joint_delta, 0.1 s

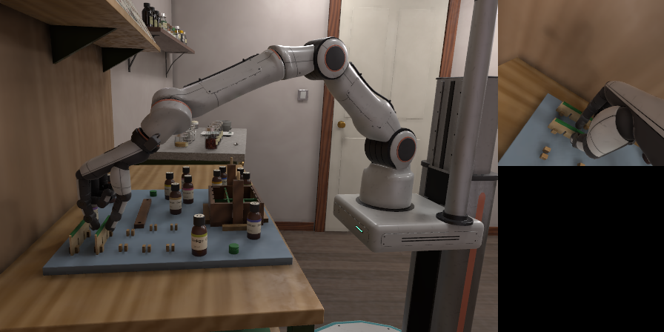R joints -18 42 72 -38 35 34, 842 212 69, 8 0 -100, 99 -8 8, 0, tips 21 51 177, 22 83 178, 9 62 105, -14 57 94, -30 56 84. Torso joints 484. Base. Camera 626 1004 365, -13 -97 -21, -99 13 2

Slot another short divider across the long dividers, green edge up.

R500501503496495506499t500504500i501495500m500500500r500500500l500500500 B500500500
